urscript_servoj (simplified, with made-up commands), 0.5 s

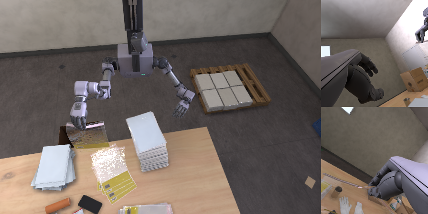R joints 92 3 59 -1 -84 1, 745 -313 611, 50 -3 -87, 86 -6 50, 0, tips 14 37 125, 21 50 126, 5 49 126, -11 47 122, -28 49 110. L joints 29 35 123 63 -43 10, 589 242 437, 63 -63 -45, -49 12 -86, 40, tips 15 -19 124, 23 -74 126, 5 -75 125, -13 -75 122, -34 -75 109. Torso joints 349. Base. Camera 1352 -10 1608, -58 11 -81, 11 99 6
right: servoj([1.6054, 0.0552, 1.0211, -0.0158, -1.4576, 0.0103])
right: rq_move(255)
right: set_thumb([0.014, 0.037, 0.125])
right: set_index([0.021, 0.050, 0.126])
right: set_middle([0.005, 0.049, 0.126])
right: set_ring([-0.011, 0.047, 0.122])
right: set_little([-0.028, 0.049, 0.110])
left: servoj([0.5028, 0.6153, 2.1488, 1.0974, -0.7569, 0.1699])
left: rq_move(148)
left: set_thumb([0.015, -0.019, 0.124])
left: set_index([0.023, -0.074, 0.126])
left: set_middle([0.005, -0.075, 0.125])
left: set_ring([-0.013, -0.075, 0.122])
left: set_little([-0.034, -0.075, 0.109])
set_torso([0.349])
set_base([0.000, 0.000, 0.0000])

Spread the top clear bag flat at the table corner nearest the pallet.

right: servoj([1.6451, 0.0452, 0.9599, -0.0370, -1.4313, 0.0178])
right: set_thumb([0.016, 0.046, 0.123])
right: set_index([0.021, 0.045, 0.124])
right: set_middle([0.005, 0.047, 0.125])
right: set_ring([-0.010, 0.047, 0.122])
right: set_little([-0.028, 0.049, 0.109])
left: servoj([0.5032, 0.6162, 2.1486, 1.0986, -0.7568, 0.1701])
left: rq_move(146)
